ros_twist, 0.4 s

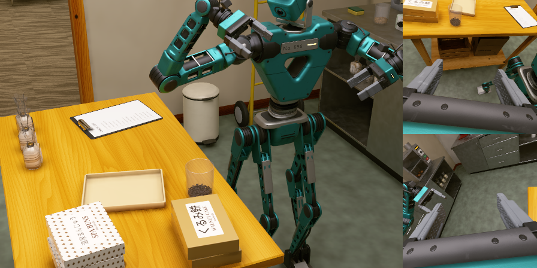R 348 -303 1314, 77 48 -42, 38 -87 -31, 94. L 432 19 1147, -24 -79 -57, -96 29 0, 94. Camera 1775 -1042 1867, -82 32 -47, 37 93 -1

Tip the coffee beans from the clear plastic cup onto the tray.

right_twist: {linear: {x: 0.084, y: -0.041, z: -0.118}, angular: {x: 0.08, y: -0.17, z: 0.20}}
right_gripper: {position: 0.094}
left_twist: {linear: {x: 0.000, y: 0.000, z: 0.000}, angular: {x: 0.00, y: 0.00, z: 0.00}}
left_gripper: {position: 0.094}
